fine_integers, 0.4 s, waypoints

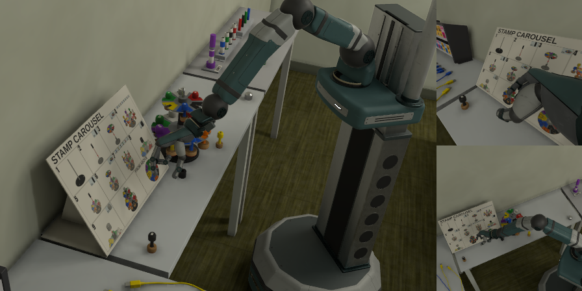R 754 218 146, 25 51 -82, 93 -35 6, 24, tips 15 20 124, 15 74 125, 6 43 74. Base. Camera 1073 1408 1071, -31 -77 -55, -95 31 9
75366,21782,14566,-22457,-15855,-7506,2392,1493,1977,12410,1531,7424,12525,634,4314,7443,0,0,0

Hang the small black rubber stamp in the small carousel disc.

80876,33390,8645,-21160,-14234,-9014,2442,1505,1906,12413,1529,7447,12525,634,4328,7406,-8,0,1
